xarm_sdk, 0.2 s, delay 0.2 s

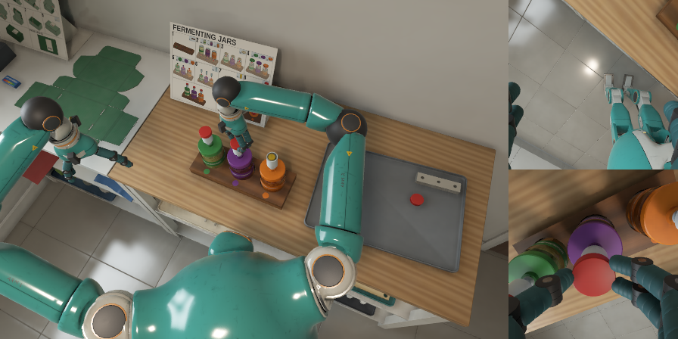R 476 -92 219, 2 1 -100, -85 -53 -2, 32, tips 0 -26 145, 12 22 146, -12 24 146. L 397 272 340, 0 0 -100, 0 -100 0, 126, tips 0 75 145, 12 -74 147, -12 -74 147. Base. Camera -80 -97 1088, 46 -3 -89, -19 -98 -7
right.set_servo_cartesian([475.7, -91.8, 218.7, -178.9, -0.3, -58.3])
right.set_gripper_position(218)
right.move_thumb(0.0, -26.1, 145.1)
right.move_index(11.5, 22.4, 146.2)
right.move_middle(-11.5, 24.2, 146.1)
left.set_servo_cartesian([397.1, 272.1, 340.4, -179.9, 0.0, 0.2])
left.set_gripper_position(850)
left.move_thumb(0.0, 75.1, 145.5)
left.move_index(11.5, -74.0, 146.6)
left.move_middle(-11.5, -74.0, 146.6)
base.move(0.0, 0.0, 0.0)

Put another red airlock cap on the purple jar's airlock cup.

right.set_servo_cartesian([475.1, -91.6, 217.9, -180.2, 0.1, -58.4])
right.set_gripper_position(114)
right.move_thumb(0.0, -15.1, 142.1)
right.move_index(11.5, 13.4, 143.2)
right.move_middle(-11.5, 15.2, 143.1)
left.set_servo_cartesian([397.0, 272.3, 340.5, -179.9, 0.0, 0.2])
base.move(0.1, 0.1, 0.0)
